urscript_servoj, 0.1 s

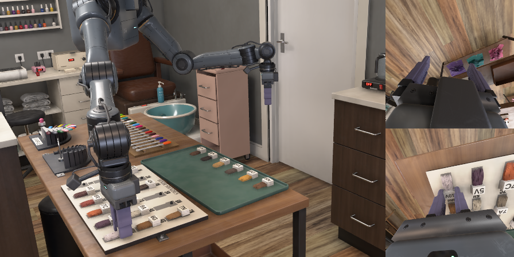R joints 23 48 59 33 -8 -85 -99, 269 -843 27, 0 1 -100, -61 79 1, 25. L joints 34 -3 -7 67 5 -101 3, 613 182 56, 0 0 -100, 0 -100 0, 94. Torso joints 545. Base. Camera 573 -1650 511, -15 94 -30, 99 14 -7
servoj([0.4060, 0.8306, 1.0296, 0.5686, -0.1333, -1.4808, -1.7361]) # right
rq_move(187) # right
servoj([0.5965, -0.0581, -0.1147, 1.1667, 0.0854, -1.7660, 0.0438]) # left
rq_move(0) # left
set_torso([0.545])
set_base([0.000, 0.000, 0.0000])

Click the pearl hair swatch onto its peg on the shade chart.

servoj([0.3952, 0.8157, 1.0403, 0.6006, -0.1363, -1.4881, -1.7336]) # right
rq_move(144) # right
servoj([0.5967, -0.0573, -0.1141, 1.1656, 0.0850, -1.7651, 0.0432]) # left
set_base([0.000, 0.000, -0.0001])
